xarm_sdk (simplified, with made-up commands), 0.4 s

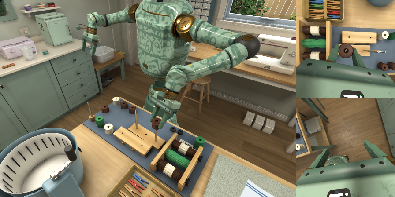R 434 -270 220, 43 8 -90, 19 -98 0, 110. L 419 467 148, 49 5 -87, 10 -99 -1, 40. Base. Camera 728 828 650, -46 -64 -62, -81 59 0
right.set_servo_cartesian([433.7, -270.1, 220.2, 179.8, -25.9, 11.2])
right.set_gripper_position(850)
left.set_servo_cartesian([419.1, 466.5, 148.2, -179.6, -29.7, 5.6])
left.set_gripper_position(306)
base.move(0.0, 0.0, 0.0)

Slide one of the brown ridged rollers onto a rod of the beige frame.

right.set_servo_cartesian([433.9, -270.2, 220.0, 179.8, -25.9, 11.2])
left.set_servo_cartesian([418.9, 466.0, 84.8, -179.7, -29.8, 5.6])
left.set_gripper_position(229)
base.move(0.0, 0.1, 0.0)
